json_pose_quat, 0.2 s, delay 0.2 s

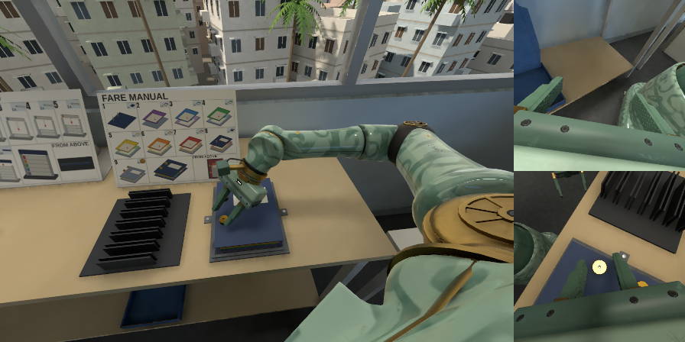R 444 -157 882, 8 61 -78, 98 10 18, 41. L 361 246 615, 21 -85 -48, -97 -25 1, 110. Base. Head -37 43. Camera 162 -50 1304, 58 -44 -69, -61 -80 0
{"right": {"position": [0.444, -0.157, 0.882], "rotation": [0.177, -0.611, -0.720, -0.277], "gripper": 0.041}, "left": {"position": [0.361, 0.246, 0.615], "rotation": [0.317, 0.682, -0.525, 0.398], "gripper": 0.110}, "base": [0.000, 0.000, 0.000], "head": [-0.651, 0.758]}

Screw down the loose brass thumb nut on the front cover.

{"right": {"position": [0.445, -0.154, 0.878], "rotation": [0.021, -0.423, -0.904, -0.066], "gripper": 0.038}}
